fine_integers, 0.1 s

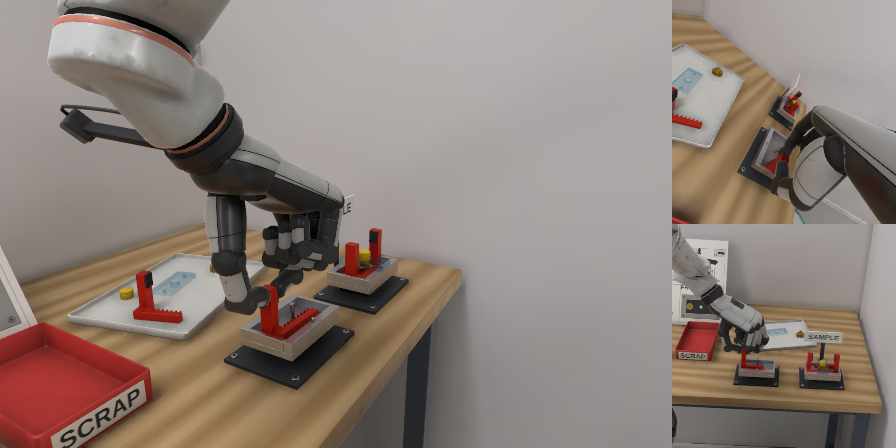R 546 -67 76, -7 -4 -100, 13 -99 4, 1, tips 25 49 154, 26 80 156, 9 64 89, -14 61 79, -31 59 72. Camera 203 238 299, 62 -73 -28, -76 -65 0
54557,-6656,7573,30926,2052,-1092,139,2522,4934,15387,2623,8013,15634,910,6393,8908,-1424,6074,7941,-3104,5913,7243

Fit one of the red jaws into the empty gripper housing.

54354,-6575,7106,30904,2053,-1124,0,2726,5949,14978,2798,7003,15104,912,6400,8907,-1477,6056,7927,-3044,5906,7256
